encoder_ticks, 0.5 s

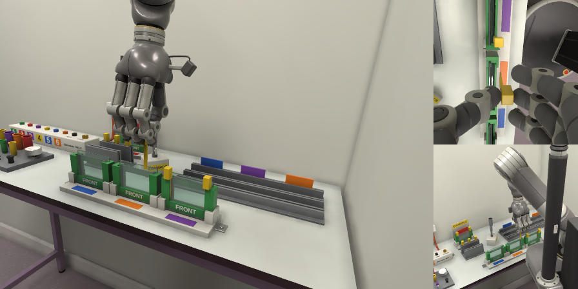R joints -75 39 -71 125 25 67 122, 435 105 185, -12 -4 -99, -95 -28 12, 12, tips 0 -18 176, 30 15 178, 0 17 179, -30 15 178. Torso joints 821. Camera 120 -325 328, 76 58 -30, 62 -78 7
1195,2490,1236,3473,2329,2815,3435,12,0,-18,176,30,15,178,0,17,179,-30,15,178,821

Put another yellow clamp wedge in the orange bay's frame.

1234,2498,1276,3477,2376,2785,3397,8,0,-16,176,30,15,178,0,15,177,-30,15,178,821
